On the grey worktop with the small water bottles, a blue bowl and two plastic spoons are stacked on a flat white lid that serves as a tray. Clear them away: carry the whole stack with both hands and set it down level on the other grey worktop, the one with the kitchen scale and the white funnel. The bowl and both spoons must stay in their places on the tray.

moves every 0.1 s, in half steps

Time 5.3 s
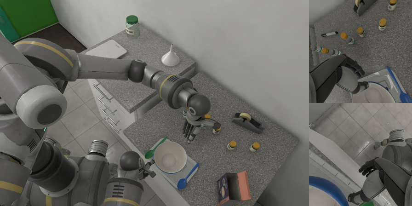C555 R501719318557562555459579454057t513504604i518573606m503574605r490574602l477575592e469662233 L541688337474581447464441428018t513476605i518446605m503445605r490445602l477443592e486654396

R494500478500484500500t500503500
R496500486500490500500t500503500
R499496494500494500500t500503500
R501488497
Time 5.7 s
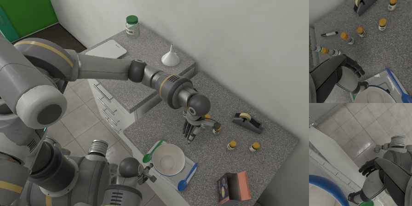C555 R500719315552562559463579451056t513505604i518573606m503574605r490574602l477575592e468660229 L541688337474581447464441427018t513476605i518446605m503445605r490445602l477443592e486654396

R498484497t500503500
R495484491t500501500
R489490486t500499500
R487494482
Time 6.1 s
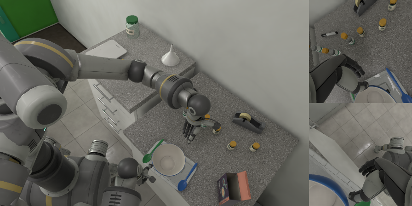C555 R499716313552562559463579451054t513507604i518573606m503574605r490574602l477575592e467658226 L541687337474581447464441428018t513476605i518446605m503445605r490445602l477443592e486654396

R490498487
R497498495
hold
hold
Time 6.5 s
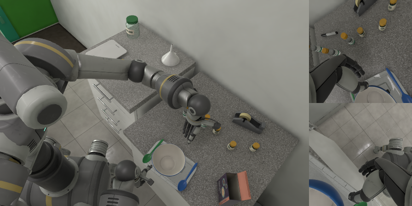C555 R498716311552562559463579451055t513506604i518573606m503574605r490574602l477575592e466658225 L541688337474581447464441427018t513476605i518446605m503445605r490445602l477443592e486654396

R501496502502502499500t500503500i500498500m500497500r500497500l500498500
R502494503502504496500t500507500i500495500m500494500r500494500l500494500
R502494503504504495500t500510500i500491500m500491500r500491500l500491500
R501496506506504494500t500512500i500489500m500489500r500489500l500490500
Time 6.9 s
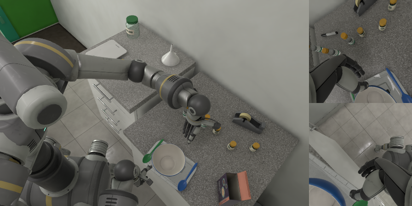C555 R498714312555559559464581454041t513513604i518567606m503567605r490567602l477567592e465658225 L541688337474581447464441427018t513476605i518446605m503445605r490445602l477443592e486654396

R503498505508506493500t500511500i500489500m500488500r500489500l500490500
R505498504508506493500t500510500i500489500m500489500r500489500l500490500
R504498502508506493500t501510498i500493499m500497499r500494500l500494500
R505498501508506493500t500498500i500498500m500499500r500499500l500500499
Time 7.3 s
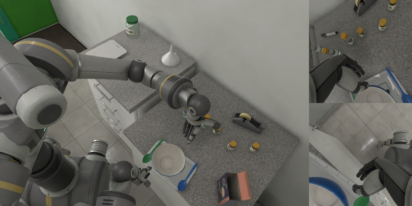C555 R499714313560552560466585460018t513525604i518555605m503556605r490556602l477557592e464660224 L541688337474581447464441427018t513476605i518446605m503445605r490445602l477443592e486654396

R508500502507506491500t500499500i500498500m500498500r500499500l500499500
R511500503505504492500t500502500i500497500m500499500
R514502501506504494500t502522493i500488496m500494498
R518502499506506494500t500501500i500499500m500499500e499500498
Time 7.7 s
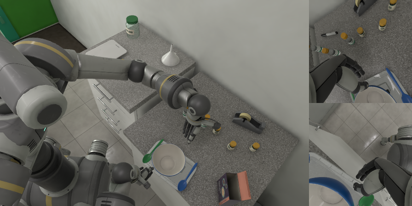C555 R502714313565547560469588465006t513532602i518548604m503553604r490555602l477557592e462661223 L541688337474581447464441427018t513476605i518446605m503445605r490445602l477443592e486654396

R513502499504504495500t500507498i500497499m500497499
R512502500502502496500t499491503i500506502m500501501
Rt499492502
Rt500491503
